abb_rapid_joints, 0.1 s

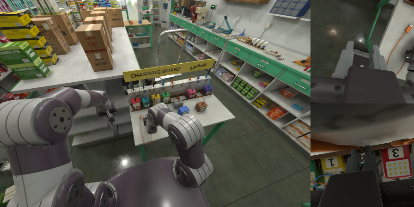R joints -17 33 70 67 -157 52 -4, 550 -112 18, 86 -6 -50, 6 100 0, 11. L joints -10 6 24 102 -11 32 27, 472 140 239, 30 5 -95, 14 -99 -1, 31. Torso joints 708. Base. Camera 17 -22 782, 64 -19 -74, -29 -96 0
T_ROB_R: MoveAbsJ [-16.7,33.3,70.5,67.2,-157.4,51.6,-4.0], vmax, fine, tool0;
T_ROB_R: g_MoveTo 10.7;
T_ROB_L: MoveAbsJ [-9.9,6.1,24.3,101.9,-11.0,31.7,26.7], vmax, fine, tool0;
T_ROB_L: g_MoveTo 31.0;
Set_torso [708.1];
Set_base [0.0,0.0,0.0];

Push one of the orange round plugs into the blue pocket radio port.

T_ROB_R: MoveAbsJ [-16.7,31.1,72.5,67.1,-157.1,51.2,-4.3], vmax, fine, tool0;
T_ROB_R: g_MoveTo 0.0;
T_ROB_L: MoveAbsJ [-10.0,6.0,24.4,101.9,-11.1,31.6,26.8], vmax, fine, tool0;
Set_base [0.0,0.2,0.0];
